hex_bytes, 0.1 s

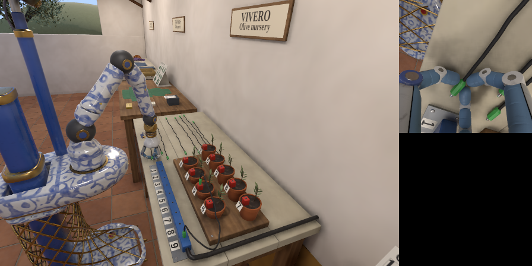R -253 683 1018, 0 100 0, 95 1 32, 14, tips 0 -18 131, 9 5 131, -14 7 131. Base. Camera 680, 1 45 89, 100 -3 0

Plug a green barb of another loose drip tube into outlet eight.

800800800800800800E728008008007EE7F17FB800800800800800800
